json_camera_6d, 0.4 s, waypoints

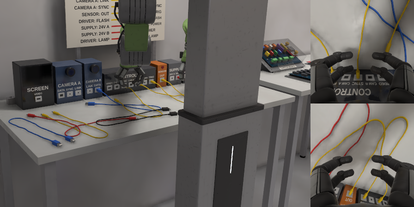R 162 -110 1932, -3 95 30, -48 25 -84, 40, tips 18 -28 131, 18 28 130, -18 28 131, -18 -28 131. L -115 -80 1870, -3 95 31, -83 16 -54, 40, tips 18 28 131, 18 -28 131, -18 -28 131, -18 28 131. Base. Camera 551, 2 -95 -30
{"right": {"position": [0.162, -0.110, 1.932], "rotation": [0.876, 0.172, -0.450, -0.481, 0.251, -0.840], "gripper": 0.040, "thumb": [0.018, -0.028, 0.131], "index": [0.018, 0.028, 0.130], "middle": [-0.018, 0.028, 0.131], "ring": [-0.018, -0.028, 0.131]}, "left": {"position": [-0.115, -0.080, 1.870], "rotation": [0.560, 0.274, -0.782, -0.828, 0.156, -0.538], "gripper": 0.040, "thumb": [0.018, 0.028, 0.131], "index": [0.018, -0.028, 0.131], "middle": [-0.018, -0.028, 0.131], "ring": [-0.018, 0.028, 0.131]}, "base": [0.000, 0.000, 0.000]}

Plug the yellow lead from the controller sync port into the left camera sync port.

{"right": {"position": [0.161, -0.110, 1.931], "rotation": [0.876, 0.173, -0.450, -0.481, 0.252, -0.840], "gripper": 0.041, "thumb": [0.018, -0.028, 0.131], "index": [0.018, 0.028, 0.130], "middle": [-0.018, 0.028, 0.131], "ring": [-0.018, -0.028, 0.131]}, "left": {"position": [-0.156, -0.039, 1.786], "rotation": [0.480, 0.278, -0.832, -0.877, 0.127, -0.463], "gripper": 0.040, "thumb": [0.018, 0.028, 0.131], "index": [0.018, -0.028, 0.131], "middle": [-0.018, -0.029, 0.130], "ring": [-0.018, 0.028, 0.131]}, "base": [0.000, 0.000, 0.000]}
